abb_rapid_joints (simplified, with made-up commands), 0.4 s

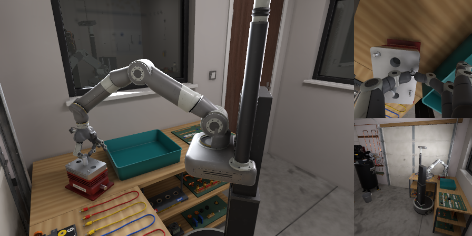R joints -4 52 -1 73 -16 65 85, 734 38 159, 0 0 -100, -18 -98 0, 6, tips 0 -16 158, 30 112 168, 0 13 160, -30 100 173. Torso joints 834. Base. Camera 9 858 753, 24 -90 -35, -97 -25 0
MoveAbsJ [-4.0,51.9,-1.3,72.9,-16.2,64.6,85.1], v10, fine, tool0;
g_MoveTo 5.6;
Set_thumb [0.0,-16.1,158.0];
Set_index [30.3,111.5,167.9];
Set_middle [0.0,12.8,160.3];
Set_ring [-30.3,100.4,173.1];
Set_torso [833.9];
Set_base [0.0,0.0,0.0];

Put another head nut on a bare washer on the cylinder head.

MoveAbsJ [-4.1,52.3,-1.5,72.8,-15.8,64.1,85.8], v20, fine, tool0;
g_MoveTo 0.0;
Set_thumb [0.0,-10.0,155.0];
Set_index [30.3,110.0,168.9];
Set_middle [0.0,2.3,154.3];
Set_ring [-30.3,96.8,175.2];
